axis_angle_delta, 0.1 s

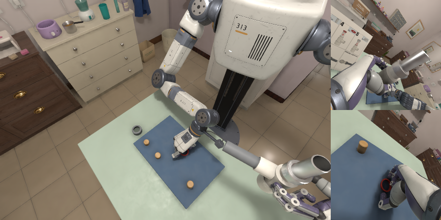R 482 -40 808, 0 0 -100, 91 -42 0, 32, tips 15 14 108, 16 80 109, 6 43 74, -10 40 66, -22 39 60. L 502 235 1103, -16 -97 -18, -98 14 12, 44, tips 10 -16 124, 23 -74 125, 7 -76 125, -10 -42 56, -22 -41 51. Base. Camera 720 55 1529, -44 -35 -83, -57 82 -4

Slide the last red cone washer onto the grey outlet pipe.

right position: 0.0 0.0 -0.1; rotation: -0.36 0.93 0.05 0.1; gripper: 2.5; thumb: 0.1 0.5 -0.1; index: 0.0 -0.5 -0.1; middle: 0.0 0.0 0.0; little: 0.0 0.0 0.0
left position: 0.0 0.0 0.0; gripper: 2.9; thumb: 0.8 -4.1 -1.3; index: -0.2 1.9 -0.5; middle: -0.1 1.9 -0.6; ring: 0.0 0.0 0.0; little: 0.1 0.1 0.0
base: 0.0 0.0 0.0
